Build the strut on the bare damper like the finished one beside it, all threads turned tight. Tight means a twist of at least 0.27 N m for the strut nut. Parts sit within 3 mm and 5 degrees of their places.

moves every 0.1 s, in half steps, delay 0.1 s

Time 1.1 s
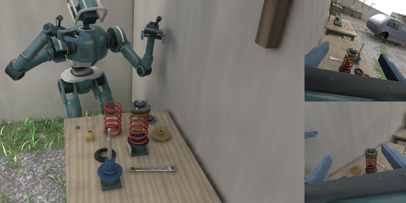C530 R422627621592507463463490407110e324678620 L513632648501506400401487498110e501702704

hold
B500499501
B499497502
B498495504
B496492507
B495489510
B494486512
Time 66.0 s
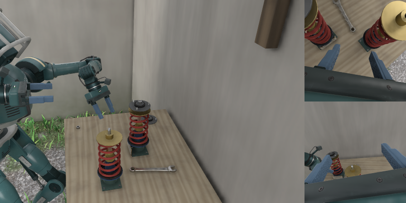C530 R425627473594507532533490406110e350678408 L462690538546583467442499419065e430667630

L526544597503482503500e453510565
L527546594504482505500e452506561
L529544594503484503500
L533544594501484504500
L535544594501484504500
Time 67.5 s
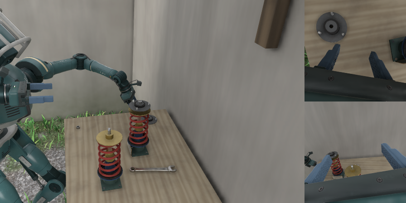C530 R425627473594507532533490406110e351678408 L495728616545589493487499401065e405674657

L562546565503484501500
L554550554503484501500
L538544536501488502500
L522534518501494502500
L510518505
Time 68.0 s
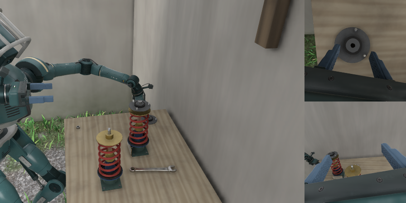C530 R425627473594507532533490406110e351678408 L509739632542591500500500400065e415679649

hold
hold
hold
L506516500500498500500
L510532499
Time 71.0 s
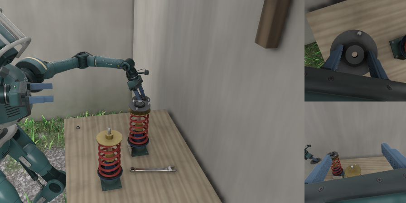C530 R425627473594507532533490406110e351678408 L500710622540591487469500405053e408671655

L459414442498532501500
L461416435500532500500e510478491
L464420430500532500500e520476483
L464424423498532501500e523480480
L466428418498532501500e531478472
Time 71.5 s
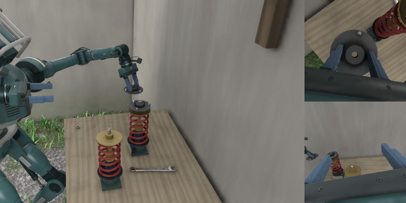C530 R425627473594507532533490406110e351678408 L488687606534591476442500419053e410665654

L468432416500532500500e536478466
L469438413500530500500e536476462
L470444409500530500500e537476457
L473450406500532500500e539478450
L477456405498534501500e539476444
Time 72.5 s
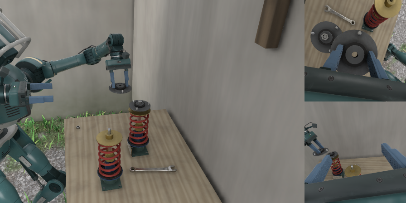C530 R425627473594507532533490406110e351678408 L475662557514591461406500466053e430653627

L507532400500530500500
L501534401500528500500
L494530399499528498500
L488526399499530498500
L481522399500530500500
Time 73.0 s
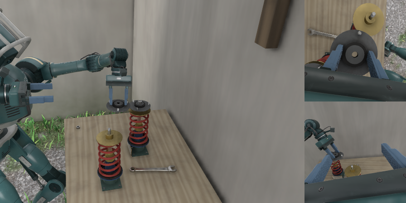C530 R425627473594507532533490406110e351678408 L475669529503591458400499493053e437655604

L479516404500528500500
L475512413497526499500
L478506436497520499500
L485504459500512500500
L493500479500506500500
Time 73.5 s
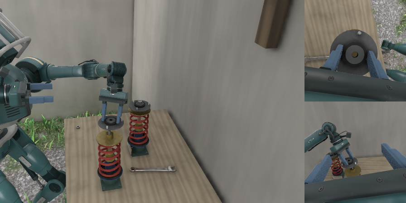C530 R425627473594507532533490406110e351678408 L470675503491591458402500520053e437655582

hold
hold
hold
hold
hold
L499502503
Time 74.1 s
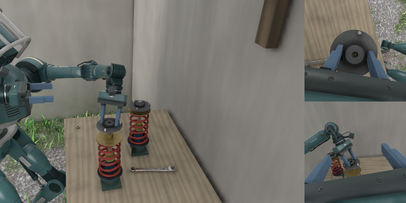C530 R425627473594507532533490406110e351678408 L469676499490591459403500524053e436654579

L498506501499502498500
L500512500
L500516500
L498518501
L498518501
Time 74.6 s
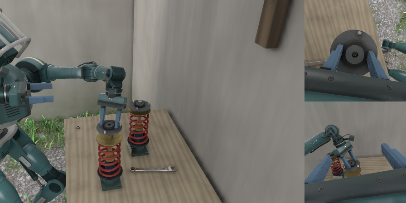C530 R425627473594507532533490406110e351678408 L469679499490591459403501525053e437656580

L501520502
L501522502
L500522500
L500518500
L498510501
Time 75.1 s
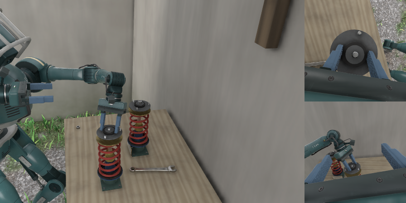C530 R425627473594507532533490406110e351678408 L469685499490591459403501525053e437660582

hold
hold
hold
L500500500500500500512
hold
hold
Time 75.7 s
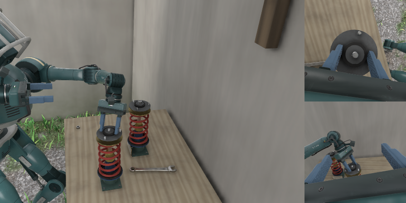C530 R425627473594507532533490406110e351678408 L468686499490591459403501525059e438660582

hold
L501490504
L503470510
L505448517
L510436524
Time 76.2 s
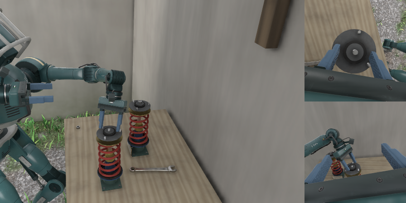C530 R425627473594507532533490406110e351678408 L469681500490591459403501525065e437659583

L513440529500492500500
L517452528500478500500
L522462531498468501500
L523470533498464501500
L526472536498464501500
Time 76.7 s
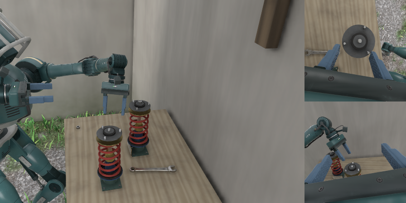C530 R425627473594507532533490406110e351678408 L473668508498590457400501507065e437651587

L526474538498464501500
L526474538498464501500
L526472538500464500500
L527472540499464498500
L525474540497464499500
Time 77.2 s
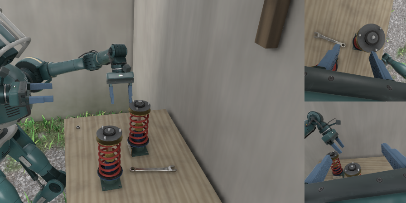C530 R425627473594507532533490406110e351678408 L480661518511590457403500475065e436647595

L527474540498464501500
L526474538498464501500
L526472538499466498500
L525474540499466498500
L524476537499468498500
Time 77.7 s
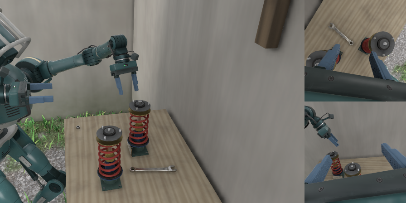C530 R425627473594507532533490406110e351678408 L488652530527589463419500441065e434643601

L520482530499474498500
L512488519500484500500
L504494507500494500500
hold
hold
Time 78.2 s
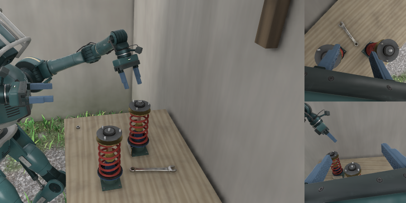C530 R425627473594507532533490406110e351678408 L491649536533588467430500429065e433640603

hold
B499500503
B498499514
B496498528
B494498542
B492498553
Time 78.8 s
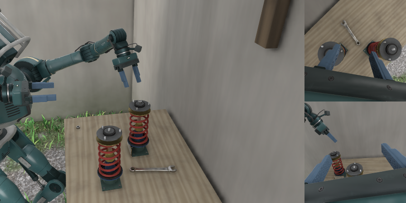C530 R427627477593507536537490407110e355678409 L490649542535588469433500426065e429640607

B490497563
B489496569
B489496571
B489496570
B490496566
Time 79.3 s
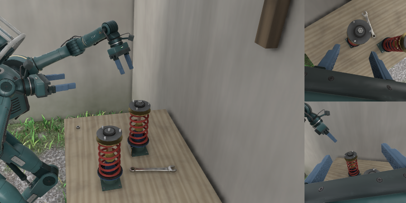C530 R434627500582507557558490419110e381678417 L480649579542588478453500412065e405640627

B491497560
B492498551
B494498539
B497499525
B499499510
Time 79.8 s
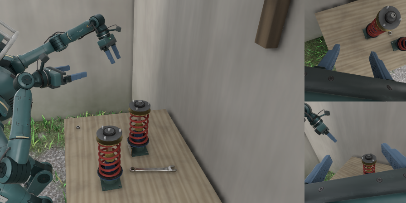C530 R435627522567507573574490433110e402678429 L464649609545588487473500404065e380640640

hold
hold
hold
hold
hold
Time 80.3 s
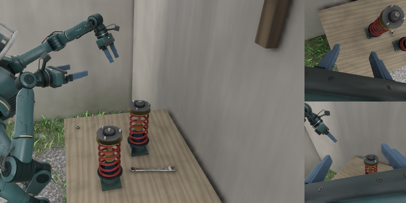C530 R435627523566507575575490435110e403678430 L462649610545588488474500403065e378640640

hold
R496516514495500504460
R492534530490498507460
R487550546485496513460
R484566557480496517460
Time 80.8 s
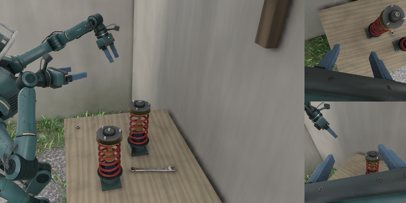C530 R434632528565514575576490436093e405677432 L462649610545588488474500403065e378640640

R483574566479496519460
R481578569477494520460
R480580569477494520461
R481580567477496520500
R480582565475496522500
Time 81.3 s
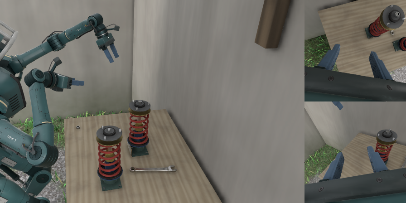C530 R429654546556541572581491442048e417676448 L462649610545588488474500403065e378640640

R480582565475494522500
R480582563475494520500
R479584561477494520500
R481584560477494520500
R480584558477494520500
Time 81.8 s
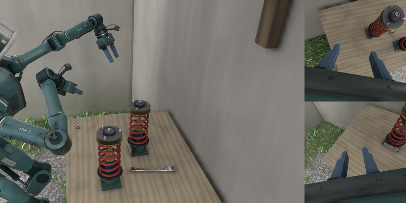C530 R423674562544564563585493447031e425678468 L462649610545588488474500403065e378640640

R480584556474496518500
R482586556474496517500
R481586554473494515500
R482586551473494515500
R482586551476496516500
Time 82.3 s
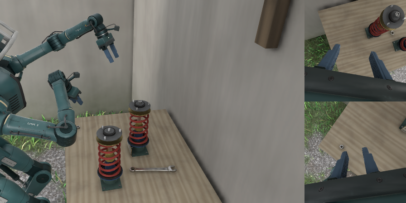C530 R418699578529584545588495453031e426683488 L462649610545588488474500403065e378640640

R482588551476496516500
R482588551474494517500
R482584550474494517500
R483584545473494515500
R484582543473494515500
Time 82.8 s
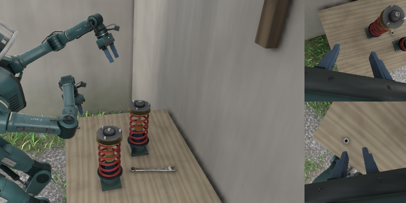C530 R412725594512597520591497459031e422688508 L462649610545588488474500403065e378640640

R487576538477496513500
R490570528481498512500
R495556516486498509500
R496538508491498505500
R499520503
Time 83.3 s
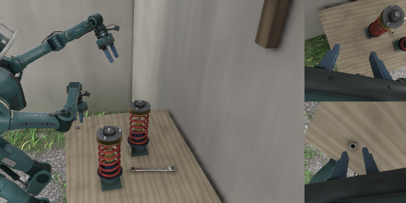C530 R409744601500600501593500463031e413692524 L462649611545588488474500403065e378640640

hold
hold
hold
R496514501500498500500
R492530502
R492536502
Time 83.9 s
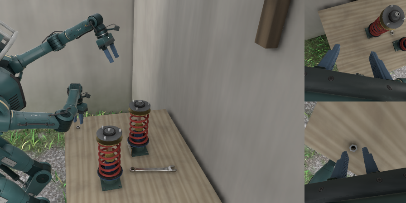C530 R409747602500600500593500463031e412693526 L462649610545588488474500403065e378640640

R496534501
R500528500
R500522500
R500512500
hold
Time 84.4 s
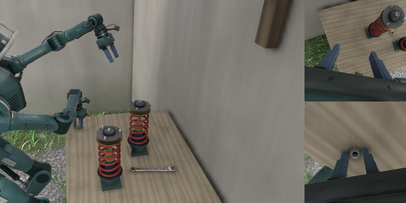C530 R408755602500600500593500464031e410697526 L462649610545588488474500403065e378640640

hold
R500500500
R500500500500500500468
hold
hold
hold
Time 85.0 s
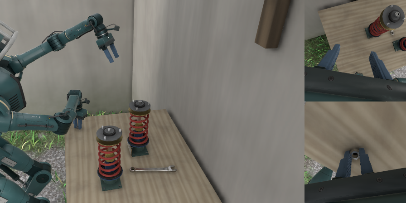C530 R408755602500600500593500464018e410697526 L462649610545588488474500403065e378640640

hold
hold
R500496500 L500496500
R500486500e498490501 L500488500e500488500
R500474500e498474501 L500474500e501472502
R500462500e500462500 L500460500e500460500
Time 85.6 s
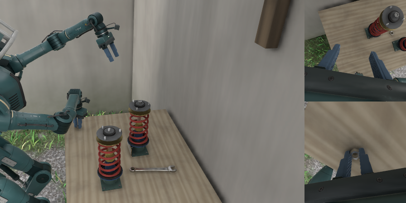C530 R408754602500600500593500464018e410696526 L462648611545588488474500403065e378639640

R500452500e502456499 L500452500e501454496
R500448500e502456499 L499450498e501454496
R500454500e500458500 L499454498e501458497
R500460500e500460500 L500460500e500460500
R500462500e500460500 L501464502e500460500
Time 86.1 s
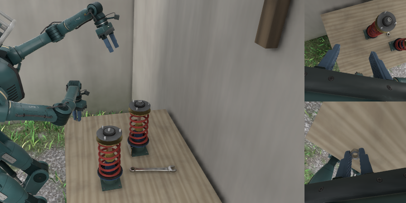C530 R408740602500600500593500464018e410684526 L462634610545588488474500403065e378627639

R500462500e500460500 L501462502e500462500
R498462501e500462500 L500460500e500462500
R500464500e500462500 L499464498e500462500
R500464500e500464500 L500464500e501462502
R500460500e500462500 L500460500e500460500
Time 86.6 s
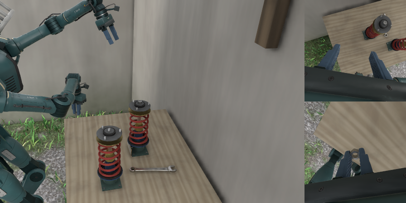C530 R408730602500600500593500464018e410674526 L462623610545588488474500403065e378616639

R500462500e500462500 L500462500e500462500
R500470500e498464501 L500470500e499468504
R500482500e496474501 L500482500e498478507
hold
hold
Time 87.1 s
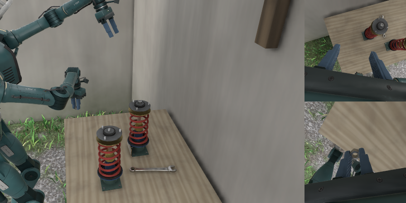C530 R408722602500600500593500464018e410664526 L462615610546588488474500403065e378607640

hold
hold
hold
R508488485500496500500
R519476467500490500500
R529464451500486500500
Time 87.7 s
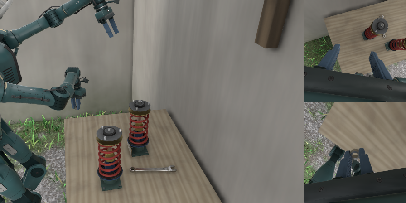C530 R408722602500600500593500464018e411664525 L462615610545588488474500403065e378607640

R537454436500482500500
R541448429500480500500
R542448426498480501500
R542446426498480501500
R542446426498478501500
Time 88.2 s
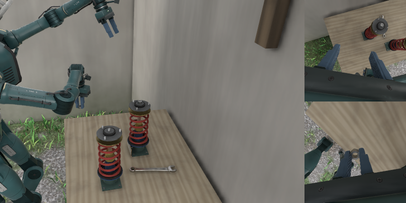C530 R419709584501600501598500481018e421658507 L462615610545588488474500403065e378607640

R544446426498478501500
R544448426500480500500
R542448426500480500500
R542448426498478501500
R544448426498476501500
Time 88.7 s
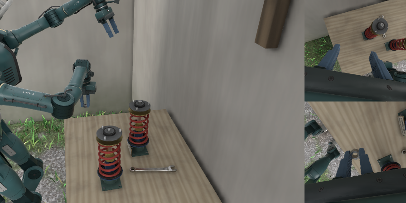C530 R431694563500600501600500502018e426650487 L462615610545588488474500403065e378607640

R544450426500474500500e500458433
R544450426500474500500e497456436
R544454426500474500500e492468442
R545458423500480500500
R547464421498488501500
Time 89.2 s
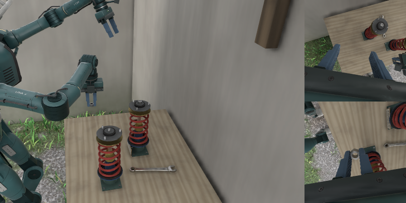C530 R443680542500600501597500526018e426640469 L462615610545588488474500403065e378607640

R548478418498490501500
R551496413500486500500
R551506413500482500500
R551508415499478498500
R548510418499478498500
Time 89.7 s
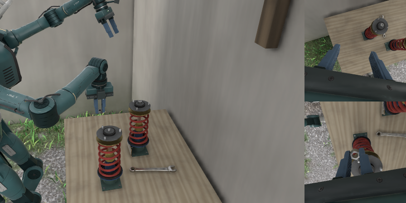C530 R457676519499600500592500539018e421637454 L462615610545588488474500403065e378607641

R542510426500480500500
R533506444500484500500
R522504464499490498500
R512502484
R503500495
